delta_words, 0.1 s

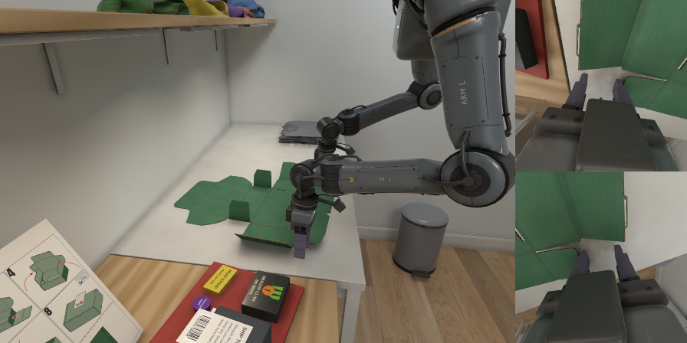R 254 555 1126, 5 99 15, 32 -16 94, 48. L 105 555 690, -5 99 -15, 32 15 94, 48. Base. Camera 582, -1 42 91, 100 3 0

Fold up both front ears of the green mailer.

R left 2 down 9 near 4 tipaway 0 L right 1 down 9 away 5 tipaway 0 B500500500
